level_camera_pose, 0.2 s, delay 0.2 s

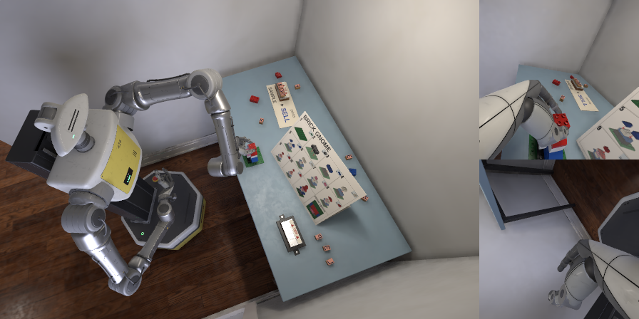R -488 1240 493, -48 -34 81, 25 83 50, 26, tips 14 21 134, 16 81 135, 7 47 80, -11 44 71. L 3 1062 539, 77 61 21, 28 -2 -96, 14, tips 15 -30 133, 16 -71 135, 7 -49 67, -11 -46 60. Base. Camera 1959, -5 91 41, 100 5 0
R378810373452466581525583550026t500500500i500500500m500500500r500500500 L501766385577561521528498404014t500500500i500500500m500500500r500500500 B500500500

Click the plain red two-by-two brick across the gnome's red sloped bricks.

L501767385577561521528498404001t502470489i505530488m500501501
